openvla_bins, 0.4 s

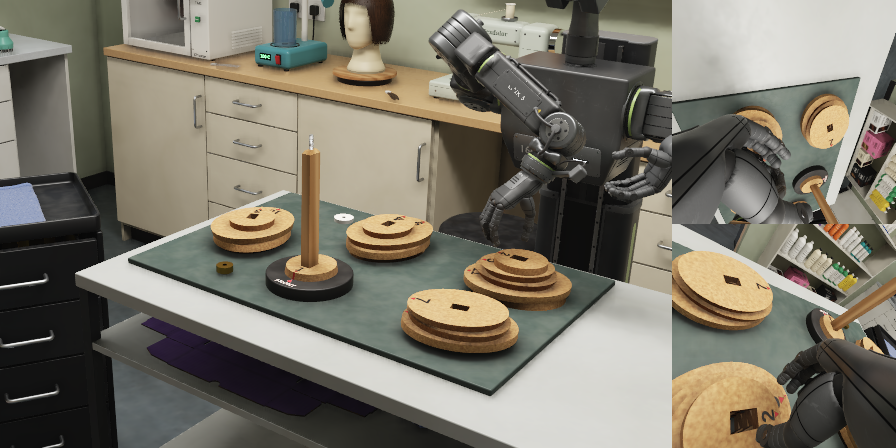R 309 24 1666, 4 92 38, -97 12 -21, 42, tips 13 12 104, 17 67 106, 3 66 106, -11 67 102, -23 69 92. L 453 -82 1513, -100 0 -7, 2 -93 -36, 45, tips 12 -10 104, 18 -68 105, 3 -68 105, -11 -68 102, -23 -70 92. Base. Camera 1591, 2 -93 -36

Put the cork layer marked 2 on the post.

125 147 131 128 128 128 132 128 128 128 128 128 128 128 128 128 128 128 128 128 128 128 128 128 128 128 128 128 144 128 128 128 128 128 128 128 128 128 128 128 128 128 128 128 128 128 128
